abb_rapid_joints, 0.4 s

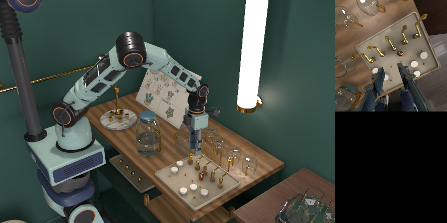R joints 56 41 40 105 -34 47 15, 463 -211 953, -1 1 -100, -24 -97 -1, 38. Torso joints 425. Base. Camera -392 -1197 1894, 51 70 -51, 80 -59 -2
MoveAbsJ [56.2,41.2,39.6,105.0,-34.3,47.2,14.7], vmax, fine, tool0;
g_MoveTo 38.3;
Set_torso [424.6];
Set_base [0.0,0.0,0.0];

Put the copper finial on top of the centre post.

MoveAbsJ [57.0,49.8,36.5,101.0,-41.2,43.7,9.1], vmax, fine, tool0;
